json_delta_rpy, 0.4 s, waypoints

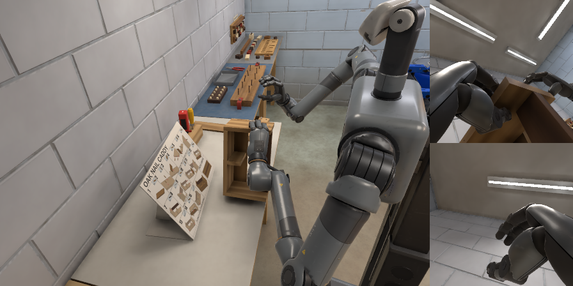R 472 -307 373, 65 73 21, -26 -5 97, 40, tips 17 18 123, 26 75 124, 6 75 125, -15 75 121. L 422 -99 308, 47 -86 -19, 5 25 -97, 9, tips 17 -35 123, 25 -61 124, 6 -60 124, -14 -59 121. Base. Camera 123 775 892, 40 -72 -57, -90 -44 -8

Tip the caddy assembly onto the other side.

{"right": {"position": {"x": 0.0, "y": -0.4, "z": -0.3}, "thumb": {"thumb_x": 0.0, "thumb_y": 0.3, "thumb_z": 0.0}, "index": {"index_x": 0.1, "index_y": 0.5, "index_z": 0.1}, "middle": {"middle_x": 0.0, "middle_y": 0.1, "middle_z": 0.0}, "ring": {"ring_x": 0.0, "ring_y": 0.2, "ring_z": 0.1}}, "left": {"position": {"x": 11.2, "y": -77.5, "z": -4.3}, "rotation": {"roll": 14.4, "pitch": 2.3, "yaw": 0.3}, "grip": 0.00, "thumb": {"thumb_x": 7.7, "thumb_y": -44.4, "thumb_z": -28.7}, "index": {"index_x": -1.9, "index_y": 28.8, "index_z": -14.8}, "middle": {"middle_x": 0.0, "middle_y": 15.6, "middle_z": -7.8}, "ring": {"ring_x": 0.9, "ring_y": 7.9, "ring_z": -2.9}}}
